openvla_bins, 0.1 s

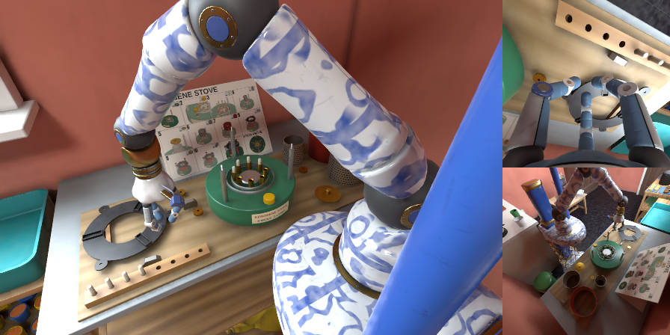R -219 130 665, 3 81 58, -95 21 -24, 21, tips 0 -18 146, 16 9 147, -16 9 147. Base. Camera 1366, -3 -81 -58

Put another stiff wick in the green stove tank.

122 141 115 128 121 124 38 128 128 128 128 128 128 128 128 128 128 128 128
